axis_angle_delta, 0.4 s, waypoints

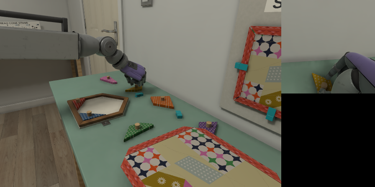R 829 302 35, 12 46 -88, 95 -31 -4, 8, tips 15 29 122, 15 68 123, 6 37 86, -9 31 78, -18 32 70. Base. Camera 619 -396 299, 29 87 -40, 95 -32 0

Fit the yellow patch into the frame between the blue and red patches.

position: -0.1 0.2 -1.1; gripper: 0.0; thumb: 0.0 0.8 0.0; index: 0.1 -0.7 0.0; middle: 0.0 -0.1 0.0; ring: 0.0 0.0 -0.1; little: 0.0 0.0 0.0
base: 0.0 0.0 0.0
